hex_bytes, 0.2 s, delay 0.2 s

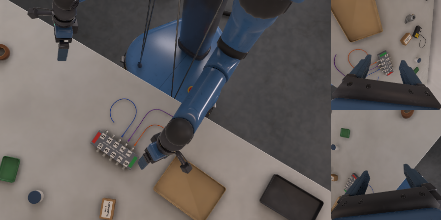R -356 1136 385, -32 88 -34, -23 28 93, 94. L -43 1140 5, -35 88 -32, -80 -45 -39, 78. Base. Camera 1326, 0 99 14, 100 0 0

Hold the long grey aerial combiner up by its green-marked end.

8008008008008008000008488498918678653652B9800800800
